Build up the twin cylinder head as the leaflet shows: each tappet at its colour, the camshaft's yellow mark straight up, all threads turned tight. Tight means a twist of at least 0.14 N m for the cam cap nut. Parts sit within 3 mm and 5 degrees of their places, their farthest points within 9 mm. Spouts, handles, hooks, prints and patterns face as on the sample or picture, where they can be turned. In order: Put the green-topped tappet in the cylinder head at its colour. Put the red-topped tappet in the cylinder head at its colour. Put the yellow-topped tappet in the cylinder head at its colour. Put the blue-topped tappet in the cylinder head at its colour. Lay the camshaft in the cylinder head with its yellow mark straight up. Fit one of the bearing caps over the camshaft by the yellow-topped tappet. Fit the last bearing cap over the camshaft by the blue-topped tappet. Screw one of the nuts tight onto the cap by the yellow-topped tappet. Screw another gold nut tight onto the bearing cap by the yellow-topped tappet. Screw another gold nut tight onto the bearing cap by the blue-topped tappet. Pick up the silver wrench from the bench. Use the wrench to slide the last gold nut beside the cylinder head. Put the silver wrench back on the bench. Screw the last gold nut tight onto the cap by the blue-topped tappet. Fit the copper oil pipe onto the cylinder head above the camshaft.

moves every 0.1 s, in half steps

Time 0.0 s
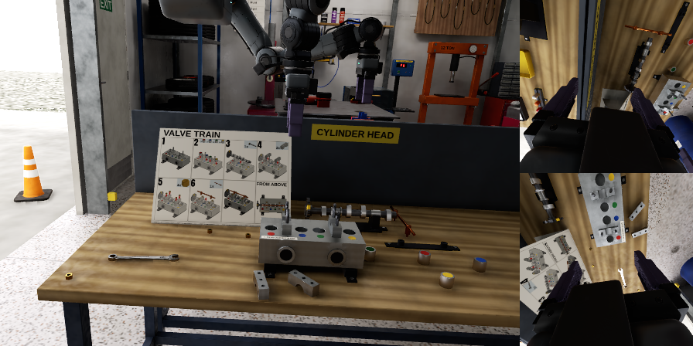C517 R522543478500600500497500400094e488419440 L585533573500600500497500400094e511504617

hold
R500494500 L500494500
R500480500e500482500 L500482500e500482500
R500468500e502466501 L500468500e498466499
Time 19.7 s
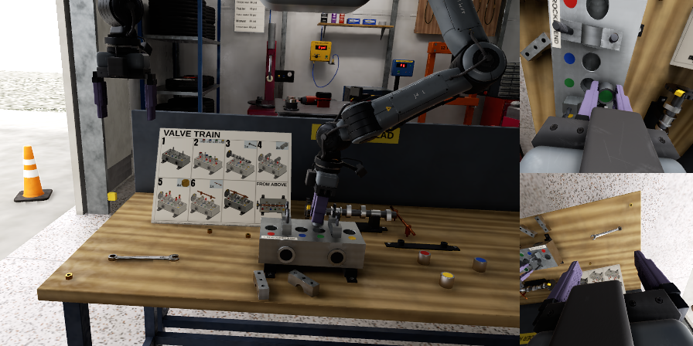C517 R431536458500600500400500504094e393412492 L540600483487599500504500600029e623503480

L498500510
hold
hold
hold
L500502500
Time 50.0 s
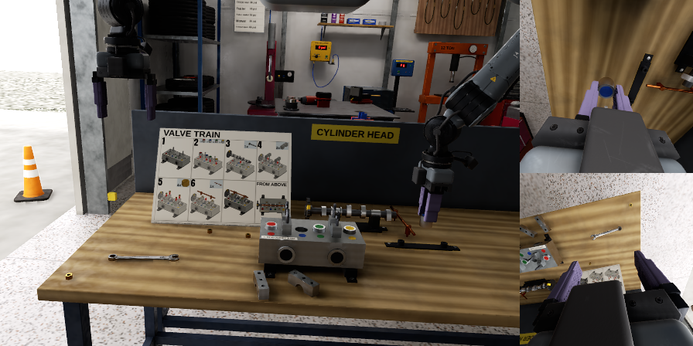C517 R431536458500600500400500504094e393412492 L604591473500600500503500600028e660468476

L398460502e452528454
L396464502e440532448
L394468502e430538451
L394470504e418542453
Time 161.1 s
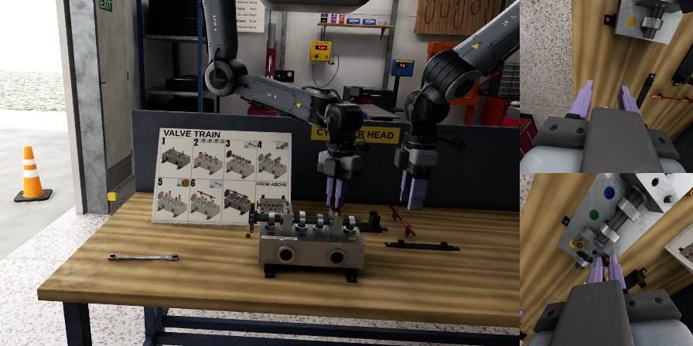C517 R551590481500600500425500566012e478515525 L588578456500600500504500600046e646460454

R498500500500498500510
hold
hold
hold
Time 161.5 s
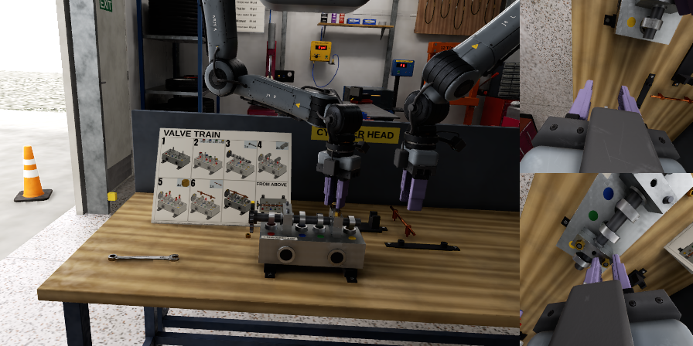C517 R551590481500600500425500566022e478515525 L587578456499600500504500600046e646460454

R502500500500490500500
R502500500500456500500
R500500498500418500500
R498500498500400500500
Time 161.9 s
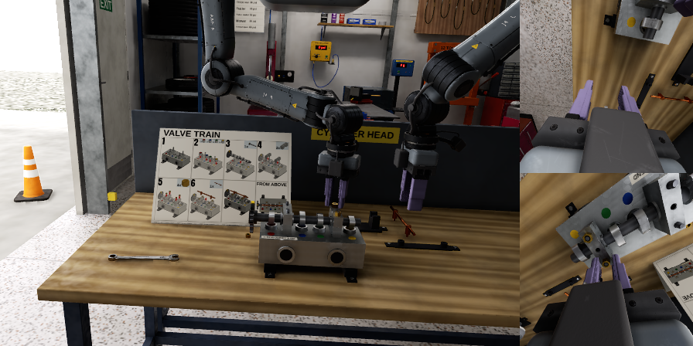C517 R551590481499600500404499528022e475516523 L588578456499600500504500600046e646460454

R500500500500398498500
R502500500500398498500
R502500500500398500500
R500500500500398500500
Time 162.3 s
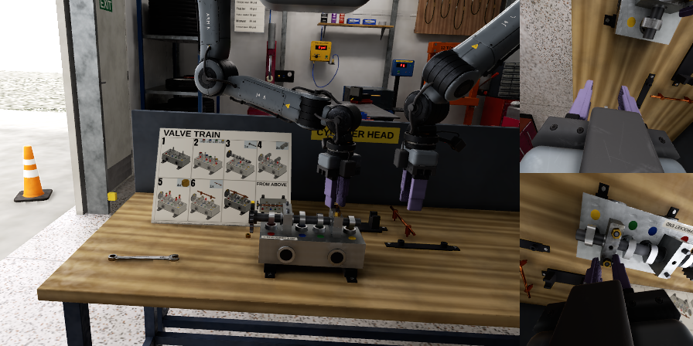C517 R551590481500600499413500451022e472516520 L588578456500600500504500600046e646460454

R498500500502400500500
R500500500502400500500
R502500500500398500500
R500500500500398500500
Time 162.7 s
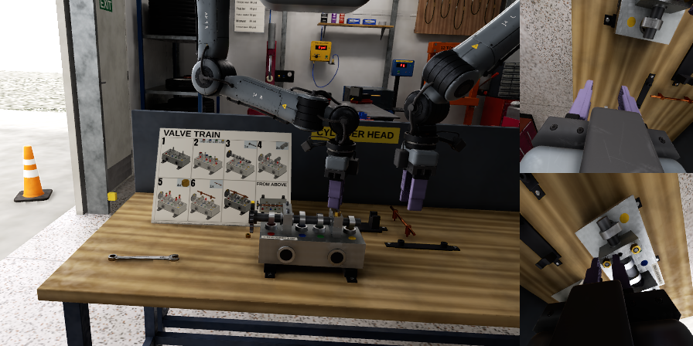C517 R551590481500600500463500407022e470516516 L588578456500600500504500600046e646460454

R500500500500400500500
R502498500500400500500
R500498500502398500500
R500500500502398500500
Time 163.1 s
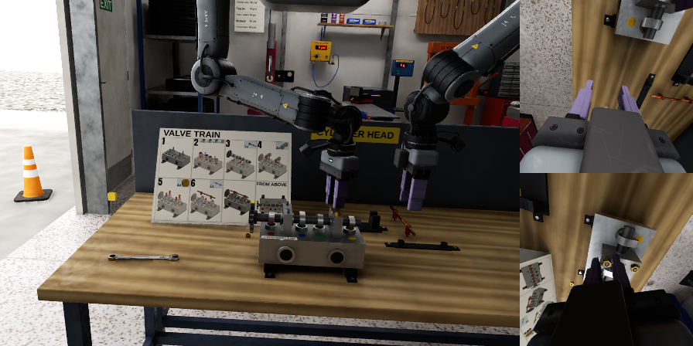C517 R551590481500600500549500413022e471515511 L588578456500600500504500600046e646460454

R500502500500398500500
R500500500500400500500
R500500500500400500500
R502500500500398500500
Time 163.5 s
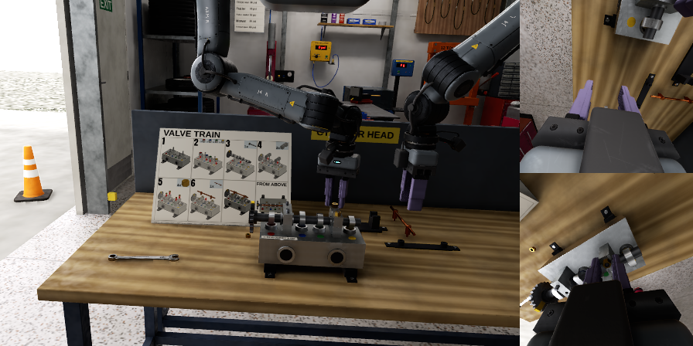C517 R551590481500600499596500473022e472514501 L588578456500600500504500600046e646460454

R500500500500398502500
R500500500502400502500
R500500500502400500500
R500500500500400500500
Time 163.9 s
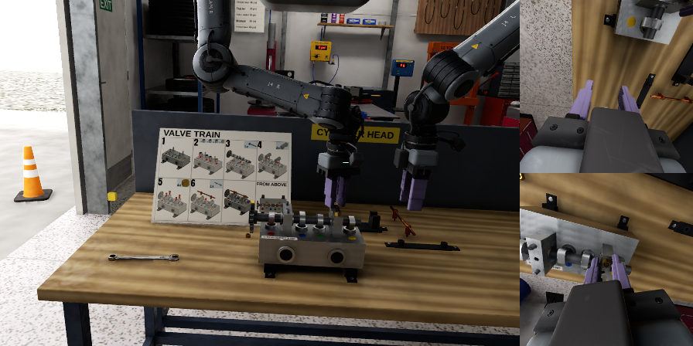C517 R551590481500600500587500549022e475509487 L588578456500600500504500600046e646460454

R500500500500400500500
R502500500502398500500
R500500500502398500500
R500498500500400500500e514472457
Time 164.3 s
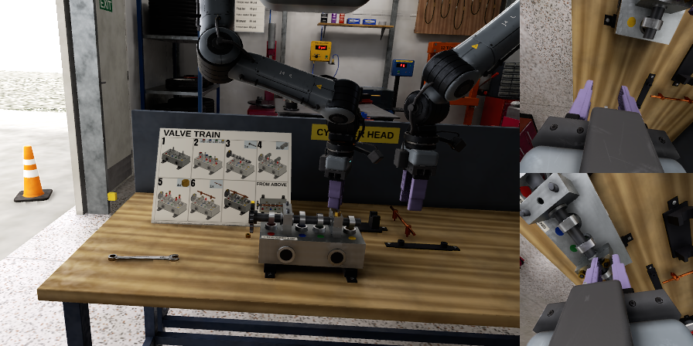C517 R551590481500600500527500596022e478502474 L588578456500600500504500600046e646460454

R500500500500400500500
R500500502502398500500
R502498500502398500500
R500500500500398500500
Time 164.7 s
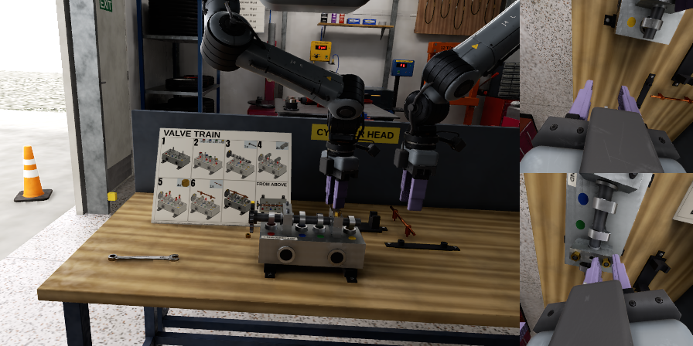C517 R551590481500600500452500587022e483495465 L588578456500600500504500600046e646460454

R500500500500406500500e521470473
R500500500500442500500
hold
hold
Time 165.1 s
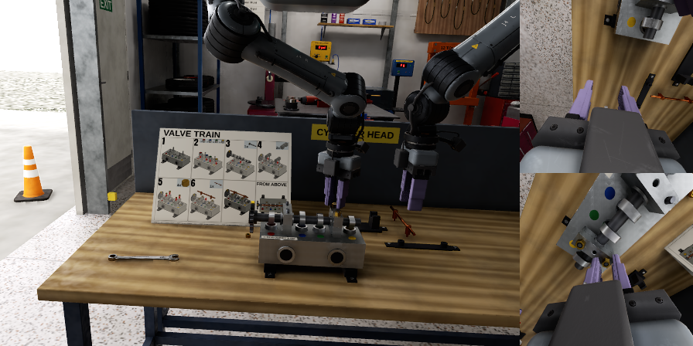C517 R551590481500600500424500565022e486490461 L588578456500600500504500600046e646460454

R500498500500500500478
hold
hold
hold
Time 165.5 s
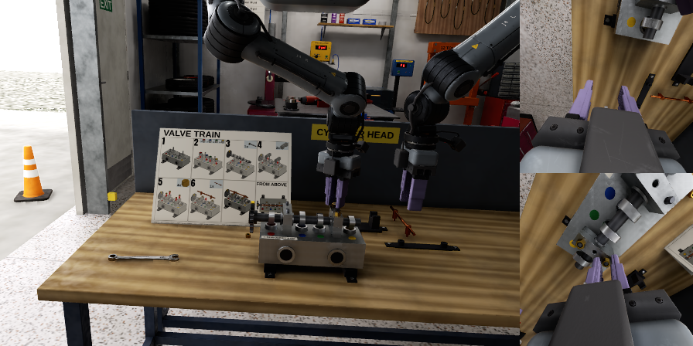C517 R551590481500600499424500565013e486490461 L588578456500600500504500600046e646460454

hold
hold
R500502500502508500500
R500502500502544500500
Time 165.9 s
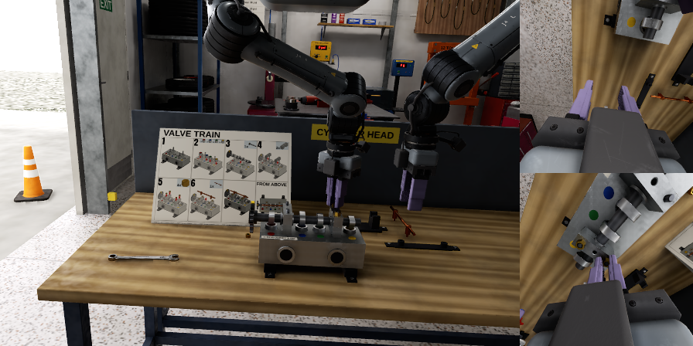C517 R551590481500600500425500567012e485490461 L588578456500600500504500600046e646460454

R500502500500582500500
R500502500500598500500
R500502500500600500500
R500500500500602500500e478538543
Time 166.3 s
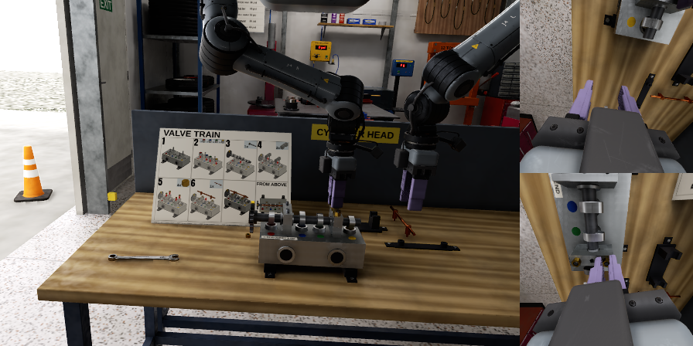C517 R551590481500600500493500600012e481497467 L588578456500600500504500600046e646460454

R500500502500602500500
R500500502500602500500
R500500502500602500500
R500500502500602500500
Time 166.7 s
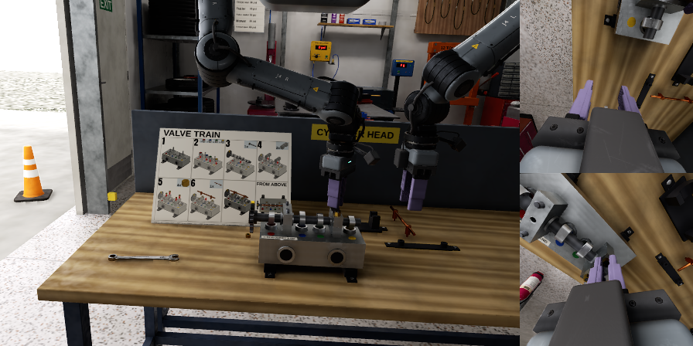C517 R551590481500600500566500575012e477504477 L588578456500600500504500600046e646460454

R500502502500600500500e486530559
R500502502500600500500
R500502502500602500500
R500502502500602500500
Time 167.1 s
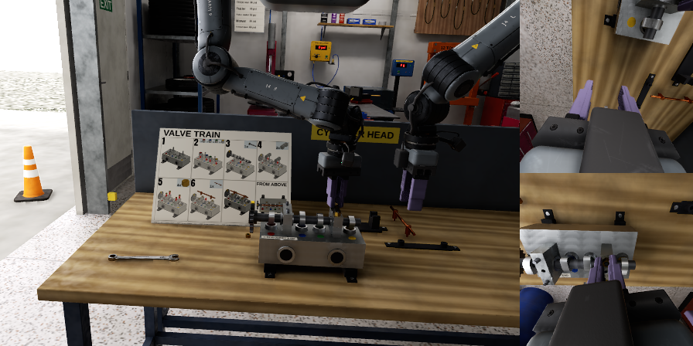C517 R551590481500600500600500509012e475510490 L588578456500600500504500600046e646460454

R500500502500602500500
R500502502500602500500
R500502502500600500500
R500502502502602498500
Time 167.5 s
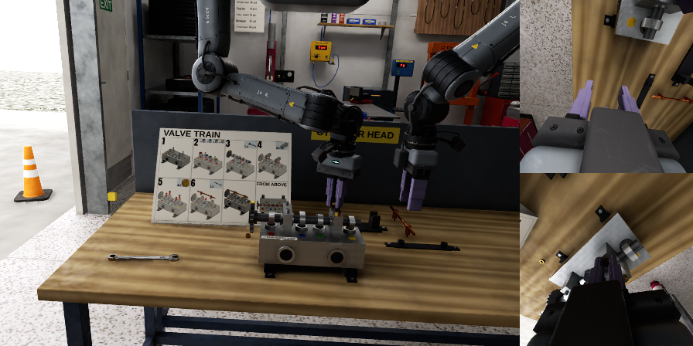C517 R551590481499600499577500437012e473514502 L588578456499600500504500600046e646460454

R500502502502602498500
R500502502500602500500
R500502502500602500500
R500502502500600500500
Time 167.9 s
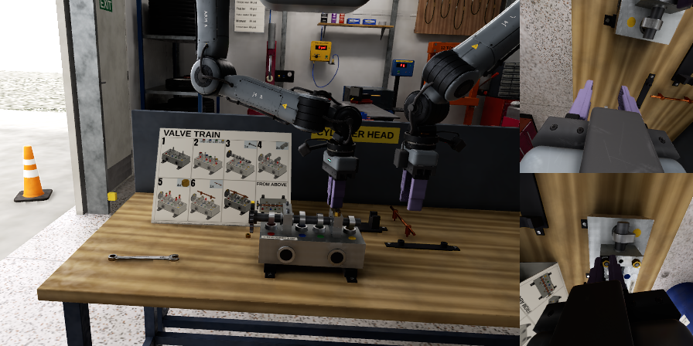C517 R551590481500600499511499401012e471515511 L588578456500600500504500600046e646460454

R502502502502600500500
R502502500502602500500
R502502500500602500500
R500502500500602498500
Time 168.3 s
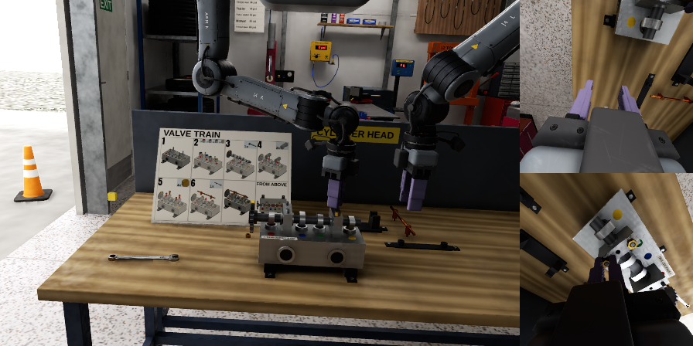C517 R551590481499600500438500421012e471516517 L588578456500600500504500600046e646460454

R500502500500594498500
R500502500500558500500
R500500500500522500500
hold
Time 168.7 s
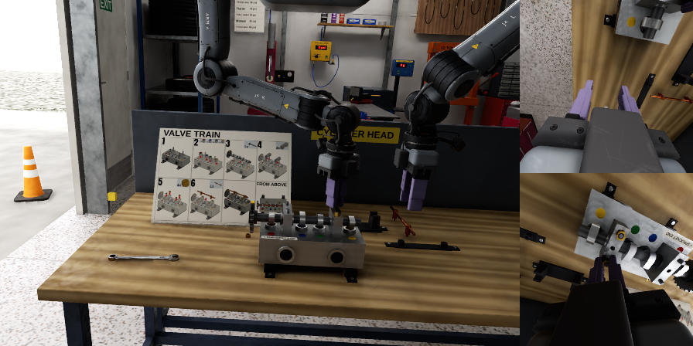C517 R551590481500600500415500447012e471516519 L588578456500600500504500600046e646460454

hold
R500502500500532500500
R500502500500556500500
R500502500500542500500
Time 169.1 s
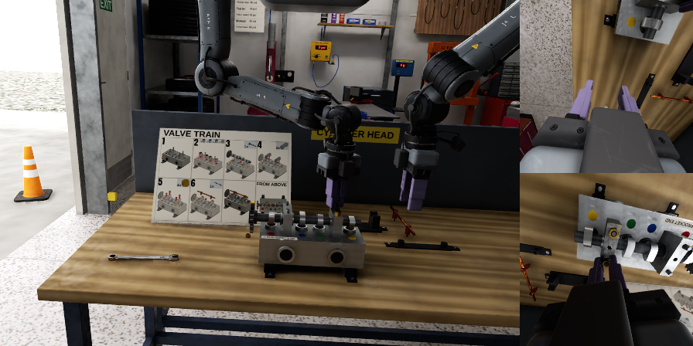C517 R551590481500600500405500469014e472516520 L588578456500600500504500600046e646460454

hold
hold
R500500500500502500518
hold
hold
